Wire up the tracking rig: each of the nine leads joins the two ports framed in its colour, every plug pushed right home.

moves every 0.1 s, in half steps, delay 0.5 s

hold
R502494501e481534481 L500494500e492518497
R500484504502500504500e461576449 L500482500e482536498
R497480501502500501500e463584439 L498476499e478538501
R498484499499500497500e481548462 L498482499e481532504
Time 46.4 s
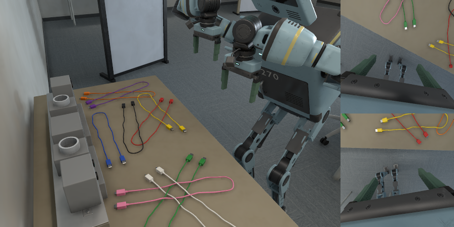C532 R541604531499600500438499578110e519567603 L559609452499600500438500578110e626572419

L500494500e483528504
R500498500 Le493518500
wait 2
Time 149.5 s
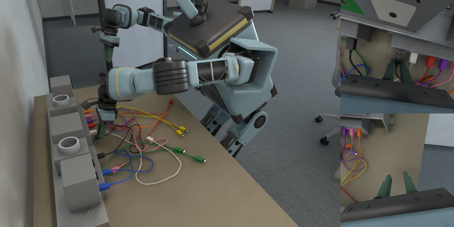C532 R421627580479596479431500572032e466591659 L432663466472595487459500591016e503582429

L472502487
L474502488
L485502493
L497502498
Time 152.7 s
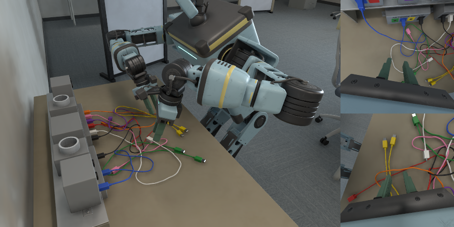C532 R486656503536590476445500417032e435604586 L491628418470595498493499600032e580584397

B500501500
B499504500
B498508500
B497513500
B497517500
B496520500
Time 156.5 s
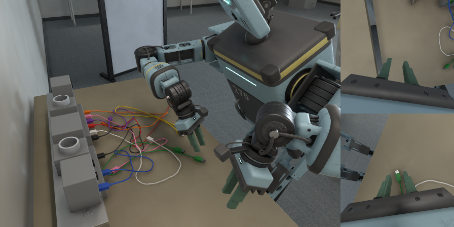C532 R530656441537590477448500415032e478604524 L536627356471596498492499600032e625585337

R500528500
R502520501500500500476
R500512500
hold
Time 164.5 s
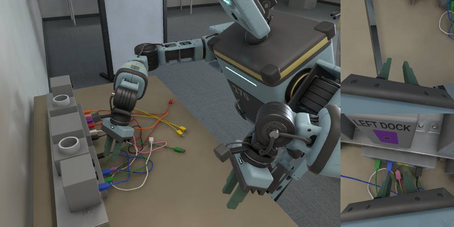C532 R451656426470590468427500569032e478600520 L536627356471596498492499600032e625585337

R503546502499498502500
R502538504
R501528503500500500500
R500514500
hold
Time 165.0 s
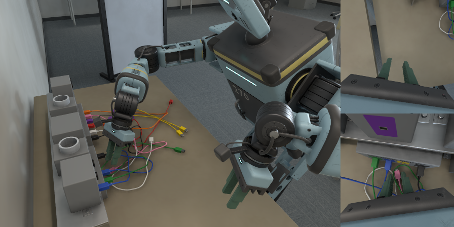C532 R451662427470590468427500569023e478603520 L536627356471596498492499600032e625585337

hold
R500502500500500500485
hold
hold
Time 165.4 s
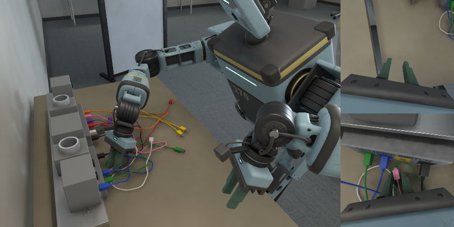C532 R451669427470590468427500568023e479608520 L536627356471596498492499600032e625585337

hold
hold
hold
R499480502e497482501
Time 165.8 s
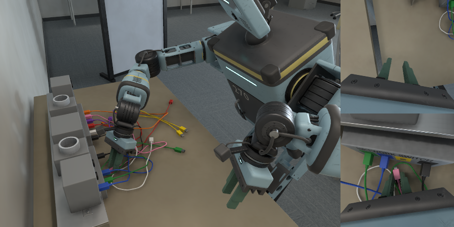C532 R452669427470590468427500568016e479608520 L536627356471596498492499600032e625585337

R500458500
R504440498500496500500
R510436499500488500500
R527440498500470500500
R543450499500454500500
R556462497500442500500e496482526
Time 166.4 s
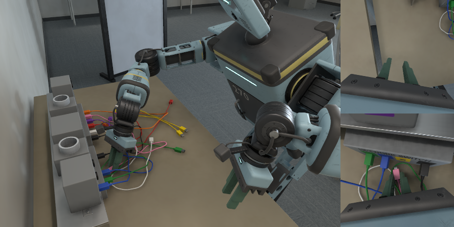C532 R451666427470590468427500568016e478607520 L536627356471596498492499600032e625585337

R562470499500436500500e497486524
R568480500500436500500e498496518
R571484500500436500500e500502512
R573494501501436498500e500506507
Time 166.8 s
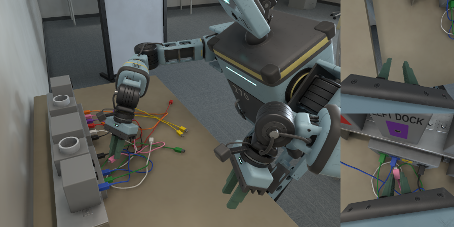C532 R454655427474590465420500560016e477601523 L536627356471596498492499600032e625585337

R574498502501434498500e501510503
R575504505500434500500e501514491
R572510505500434500500e502516489
R570518506498436499500e503520483
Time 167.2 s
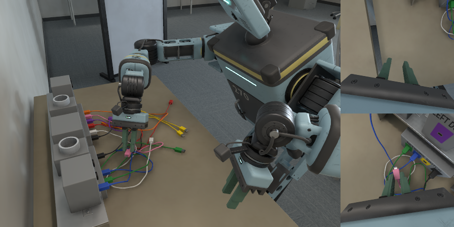C532 R470648427494590457401499512016e477598528 L536627356471596498492499600032e625585337

R565524505498436499500e505524477
R561532508500436500500e506526471
R560540507500436500500e507526467
R552542507500440500500
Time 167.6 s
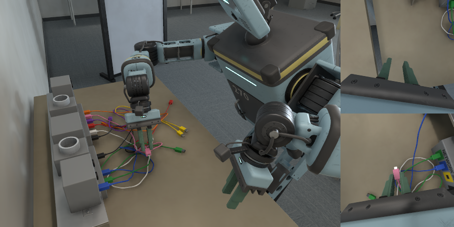C532 R486648428515590460407499464016e477600527 L536627356471596498492499600032e625585337

R547544508500444500500
R533546507500458500500
R521548504500474500500
R511542502500488500500
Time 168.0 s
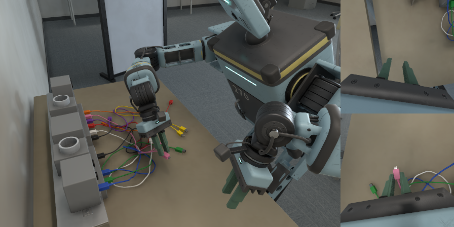C532 R500654429533590471434500425016e478605523 L536627356471596498492499600032e625585337

R504534500500496500500
R500518500
R500506500
hold
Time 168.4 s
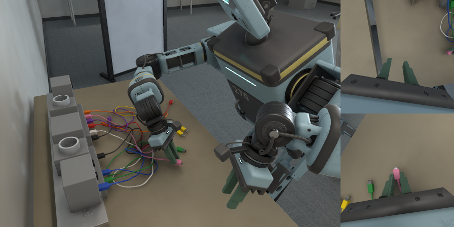C532 R508664431541590485465500406016e480611516 L536627356471596498492499600032e625585337

hold
R502500501500500500516
R502498501
R502480501
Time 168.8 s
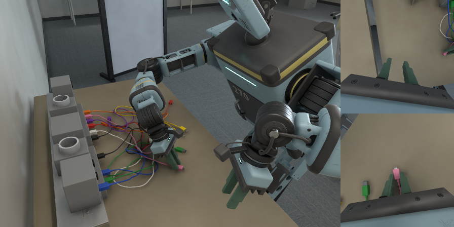C532 R509669431542590487469500405016e481615515 L536627356471596498492499600032e625585337

R500458504500502500500e493472507
R501450522500510500500
R502454546500518500500
R504472580500530500500
R503484608500542500500
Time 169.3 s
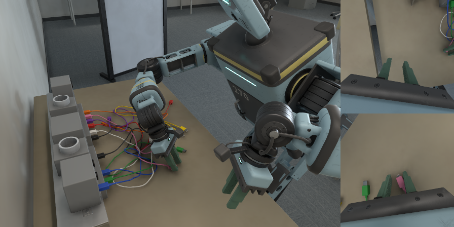C532 R509669431542590487469500405032e481615515 L536627356471596498492499600032e625585337

R506492622500548500500e503486653
R506492622500548500500e518482651
R506492617501546498500e533484643
R506494610501542498500e545486632
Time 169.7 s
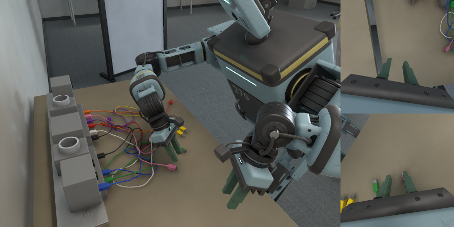C532 R510660436540590484462500407032e479610522 L536627356471596498492499600032e625585337

R504500592503534499500e546488611
R503506570502526501500
R502514542500514500500
R499520521501506498500
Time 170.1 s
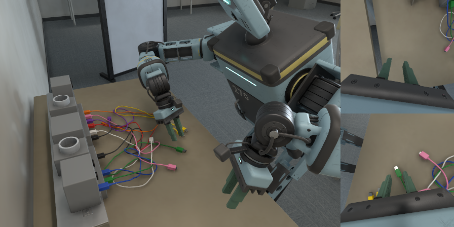C532 R511658460532590471434499425032e479607553 L536627356471596498492499600032e625585337

R498516506
R499506502
R500500500500500500500
hold
